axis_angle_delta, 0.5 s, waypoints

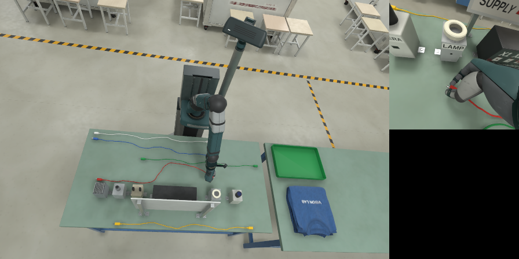R 471 146 865, -22 43 -88, 80 -43 -41, 3, tips 16 33 124, 16 58 124, 7 45 63. Base. Camera 927 -166 2248, -51 11 -85, -2 99 14

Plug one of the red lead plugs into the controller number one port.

position: 0.2 2.3 -2.2; rotation: -0.19 -0.31 0.93 14.5; gripper: 0.0; thumb: 0.1 1.3 -0.4; index: 0.2 -1.1 -0.4; middle: 0.0 0.0 0.0
